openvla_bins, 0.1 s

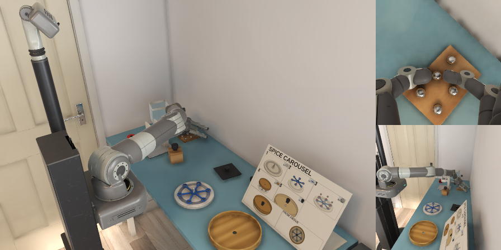R 1 50 2128, 28 46 84, 94 3 -33, 17, tips 0 -23 158, 30 121 160, 0 17 160, -30 125 157. Camera 1073, -5 -88 -47

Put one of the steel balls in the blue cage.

128 128 128 128 128 128 15 128 129 128 128 128 128 128 127 128 128 128 128
